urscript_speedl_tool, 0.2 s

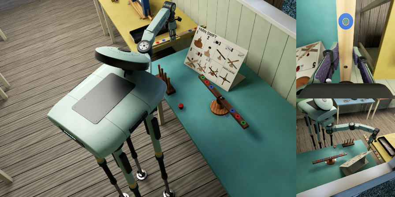R 22 1134 1565, 0 100 0, -37 -1 93, 31. Base. Camera 1317, -10 75 65, 99 14 0

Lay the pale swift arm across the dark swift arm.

speedl(in_tool([0.105, -0.002, -0.216, 0.03, 0.00, -0.02]), a=5)
rq_move(215)
set_base([0.000, 0.000, 0.00])
